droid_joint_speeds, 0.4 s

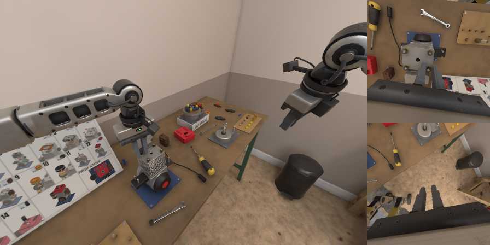R joints 131 76 -113 116 -89 92 18, 409 -362 317, 28 -11 -95, 32 -93 20, 15. L joints 87 23 -85 85 -93 93 92, 484 75 197, -1 0 -100, -50 86 0, 15. Torso joints 449. Base. Camera 128 -14 541, 82 -13 -55, -16 -99 0

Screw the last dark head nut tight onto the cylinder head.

[0.00, 0.00, 0.00, 0.00, 0.00, 0.00, 0.00, 0.86, -0.02, -0.01, 0.03, -0.02, -0.03, 0.01, 1.50, 0.86, 0.000, 0.000, 0.000, 0.000]
